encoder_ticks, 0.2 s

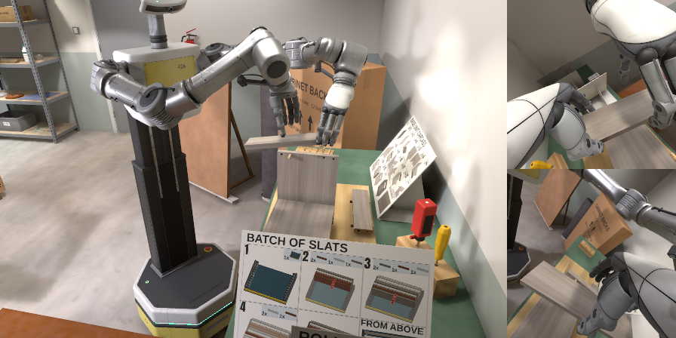R joints 83 19 -31 63 96 -102 -64, 698 37 1144, 11 6 -99, -54 84 -1, 83, tips 10 1 134, 25 101 136, 6 100 135, -11 102 131. L joints 89 40 -63 60 110 -69 -18, 794 99 1124, -14 -10 -98, -54 84 -1, 53, tips 13 -16 134, 25 -85 135, 7 -86 135, -11 -86 131. Torso joints 856. Base. Camera 1393 -668 1509, -68 57 -45, 65 76 -3
2997,2265,1690,2760,3144,890,1324,83,10,1,134,25,101,136,6,100,135,-11,102,131,3058,2504,1328,2732,3303,1266,1843,53,13,-16,134,25,-85,135,7,-86,135,-11,-86,131,856,0,0,2048

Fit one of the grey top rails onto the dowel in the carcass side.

2970,2266,1685,2789,3129,909,1319,83,11,1,133,25,100,135,6,101,135,-11,101,131,3058,2504,1329,2730,3306,1264,1843,38,15,-71,111,22,-52,126,6,-68,130,-11,-77,130,856,0,0,2048
